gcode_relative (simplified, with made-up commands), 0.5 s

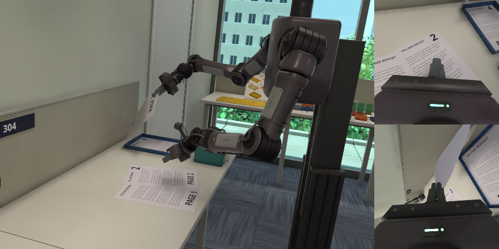R 615 -466 282, 63 49 -60, -47 -38 -80, 2. L 486 -104 83, 65 -40 -65, -53 -85 0, 0. Base. Camera 304 1292 602, 7 -97 -25, -99 -10 9

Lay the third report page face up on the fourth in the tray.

T1 G91 G1 X-63.7 Y-25.4 Z-73.8 A-3.0 B4.3 C-1.3 S0.0
T2 G91 G1 X0.0 Y0.0 Z0.0 A0.0 B0.0 C0.0 S1.3
